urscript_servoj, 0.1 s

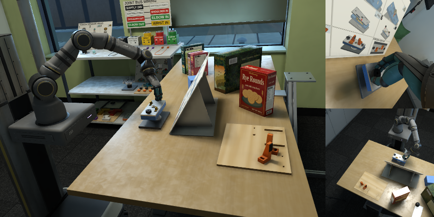R joints -50 45 -9 76 -33 68 112, 487 268 96, 0 0 -100, 60 -80 0, 23, tips 12 21 104, 20 56 106, 5 56 105. Torso joints 470. Base. Camera 891 -880 586, -29 86 -41, 96 28 -9
servoj([-0.8778, 0.7861, -0.1579, 1.3240, -0.5774, 1.1868, 1.9549])
rq_move(183)
set_thumb([0.012, 0.021, 0.104])
set_index([0.020, 0.056, 0.106])
set_middle([0.005, 0.056, 0.105])
set_torso([0.470])
set_base([0.000, 0.000, 0.0000])

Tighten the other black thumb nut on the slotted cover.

servoj([-0.8259, 0.5553, -0.1237, 1.6982, -0.7959, 0.6896, 1.6003])
rq_move(165)
set_thumb([0.012, 0.017, 0.104])
set_index([0.020, 0.060, 0.106])
set_middle([0.005, 0.060, 0.105])
set_base([0.000, 0.000, 0.0003])
